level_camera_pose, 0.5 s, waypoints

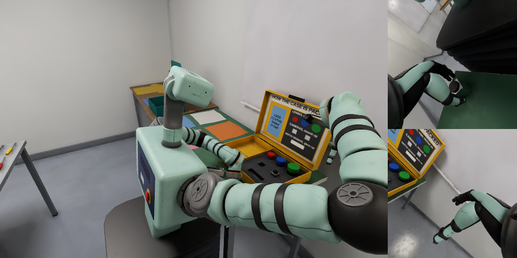R 426 375 504, 0 100 0, 90 0 43, 81, tips 13 -10 103, 18 89 104, 3 90 105. L 128 717 648, 1 100 0, 21 0 98, 49, tips 13 -8 104, 18 -70 105, 3 -70 105. Base. Camera 1556, -2 46 89, 100 4 0
R606594376500600500590500543081t500500500i500500500m500500500 L532679412501600500521500598049t500500500i500500500m500500500 B500500500

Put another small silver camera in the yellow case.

L532679412501600500521500598020t500488500i500515500m500515500
